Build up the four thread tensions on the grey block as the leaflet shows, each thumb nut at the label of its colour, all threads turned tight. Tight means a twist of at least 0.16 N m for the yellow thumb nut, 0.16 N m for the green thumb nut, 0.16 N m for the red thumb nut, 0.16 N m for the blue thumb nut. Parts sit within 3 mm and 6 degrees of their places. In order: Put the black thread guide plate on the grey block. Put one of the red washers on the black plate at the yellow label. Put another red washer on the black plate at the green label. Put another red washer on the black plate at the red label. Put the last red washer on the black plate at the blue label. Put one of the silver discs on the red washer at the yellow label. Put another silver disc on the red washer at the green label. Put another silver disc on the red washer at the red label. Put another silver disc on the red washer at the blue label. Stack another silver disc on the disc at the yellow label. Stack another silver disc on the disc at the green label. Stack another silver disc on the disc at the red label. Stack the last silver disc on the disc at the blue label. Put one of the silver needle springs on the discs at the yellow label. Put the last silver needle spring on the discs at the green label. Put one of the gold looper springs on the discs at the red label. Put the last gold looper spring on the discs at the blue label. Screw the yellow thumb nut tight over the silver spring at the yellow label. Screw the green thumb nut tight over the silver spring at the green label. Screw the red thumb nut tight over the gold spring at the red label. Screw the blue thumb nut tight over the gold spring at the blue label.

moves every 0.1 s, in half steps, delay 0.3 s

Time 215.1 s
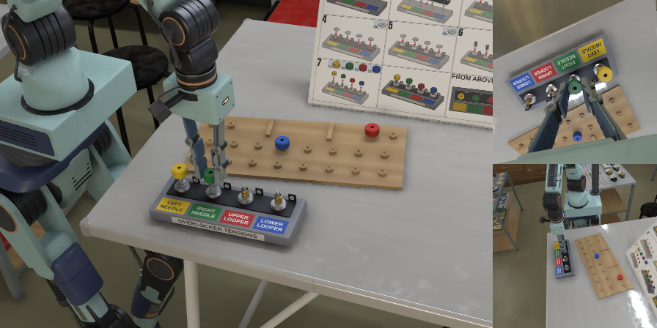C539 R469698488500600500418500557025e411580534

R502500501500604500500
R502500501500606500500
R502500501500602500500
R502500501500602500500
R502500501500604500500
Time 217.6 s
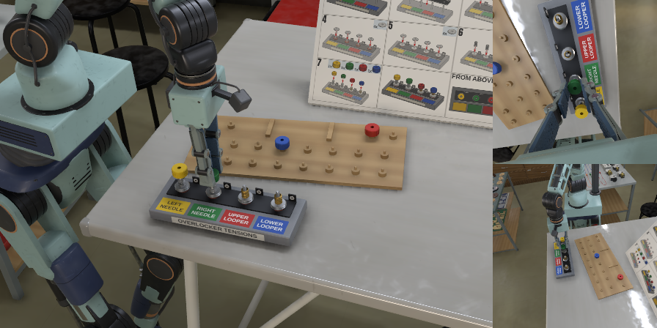C539 R469698488500600500468500405025e423582548

hold
R498500499500496500500
R498500499500464500500
R500500500500422500500
R500500500500402500500
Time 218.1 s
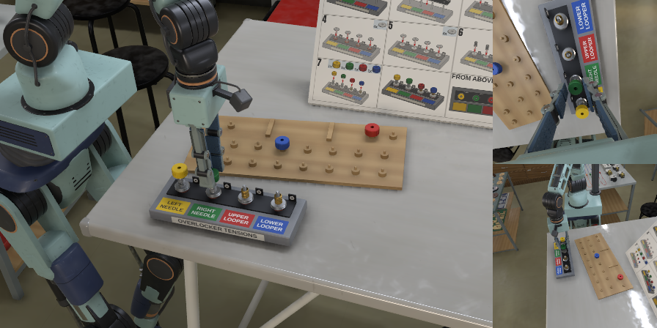C539 R469698488500600500468500405033e424582548

R500500500500396500500
R498500499500396500500
R500500500500398500500
R500500500500398500500
R500500500500398500500
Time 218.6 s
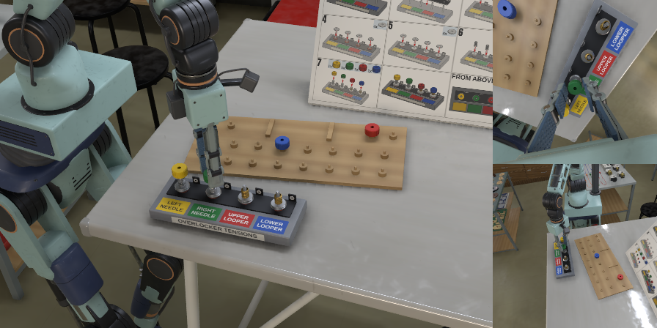C539 R469698488500600500544500410033e421581545

R500500500500396500500
R500500500500398500500
R500500500500398500500
R500500500500398500500
R498500499500396500500
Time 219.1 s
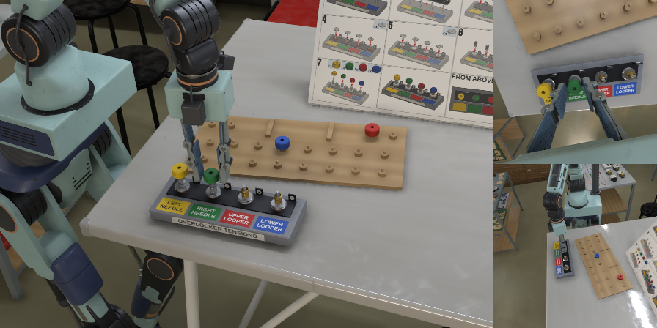C539 R469698488500600500599500487033e418580542

R500500500500398500500
R500500500500396500500
R500500500500396500500
R500500500500398500500
R500500500500398500500
